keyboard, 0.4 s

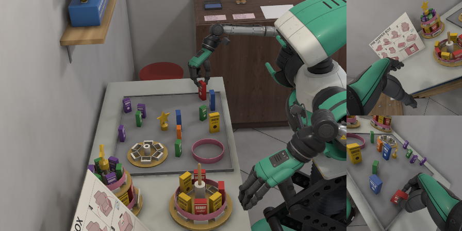R 64 926 1568, 10 98 -18, -90 0 -45, 9, tips 17 30 125, 17 64 125, 7 44 74, -10 40 66, -21 39 59. L 178 749 740, 0 100 0, 99 0 14, 96, tips 15 12 123, 21 -106 124, 4 -106 125, -13 -107 122, -28 -104 102. Base. Camera 1009, -3 57 82, 100 6 0

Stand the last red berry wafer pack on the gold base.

R> x9 thumb 0 6 -1 index 2 -4 -1
